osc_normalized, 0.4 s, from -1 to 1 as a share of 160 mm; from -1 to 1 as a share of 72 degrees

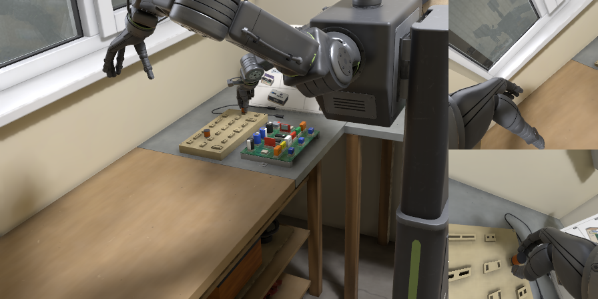R 611 -403 55, 0 1 -100, 70 -71 -1, 25, tips 13 20 105, 20 58 105, 5 58 105, -8 34 55, -18 33 50. L 503 266 416, 0 0 -100, -100 0 0, 81, tips 13 10 103, 18 -89 104, 3 -90 105, -11 -90 102, -24 -88 86. Base. Camera -308 1170 796, 49 -75 -44, -86 -51 -9

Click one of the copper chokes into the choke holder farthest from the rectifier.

[0.000, 0.000, 0.000, 0.000, 0.000, 0.000, 0.72, 0.001, 0.025, 0.000, 0.000, -0.033, 0.000, 0.000, -0.034, 0.000, 0.000, 0.000, 0.000, 0.000, 0.000, 0.000, 0.000, 0.000, 0.000, 0.000, 0.000, 0.000, -1.00, 0.000, 0.000, 0.000, 0.000, 0.000, 0.000, 0.000, 0.000, 0.000, 0.000, 0.000, 0.000, 0.000, 0.000, 0.000, 0.000, 0.000, 0.000]
